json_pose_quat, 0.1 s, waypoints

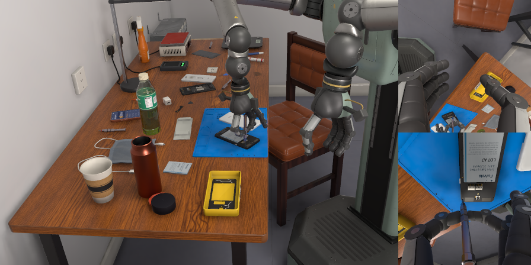R 457 -96 59, -4 8 -100, -91 -42 0, 5, tips 0 -13 129, 23 81 144, 0 10 131, -23 81 144. L 472 292 216, 18 0 -98, 98 -1 18, 52, tips 0 36 145, 23 -34 146, 0 -34 146, -23 -34 146. Base. Camera 1056 971 770, -33 -80 -49, -90 42 -8
{"right": {"position": [0.457, -0.096, 0.059], "rotation": [0.025, -0.843, 0.536, 0.039], "gripper": 0.005, "thumb": [0.000, -0.013, 0.129], "index": [0.023, 0.081, 0.144], "middle": [0.000, 0.010, 0.131], "ring": [-0.023, 0.081, 0.144]}, "left": {"position": [0.472, 0.292, 0.216], "rotation": [0.063, 0.709, 0.699, 0.067], "gripper": 0.052, "thumb": [0.000, 0.036, 0.145], "index": [0.023, -0.034, 0.146], "middle": [0.000, -0.034, 0.146], "ring": [-0.023, -0.034, 0.146]}, "base": [0.000, 0.000, 0.000]}

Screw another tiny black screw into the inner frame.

{"right": {"position": [0.458, -0.093, 0.056], "rotation": [0.036, -0.589, 0.807, 0.029], "gripper": 0.000, "thumb": [0.000, 0.008, 0.113], "index": [0.023, 0.082, 0.144], "middle": [0.000, -0.023, 0.100], "ring": [-0.023, 0.082, 0.144]}, "left": {"rotation": [0.063, 0.706, 0.703, 0.066], "middle": [0.000, -0.034, 0.147], "ring": [-0.023, -0.034, 0.147]}}
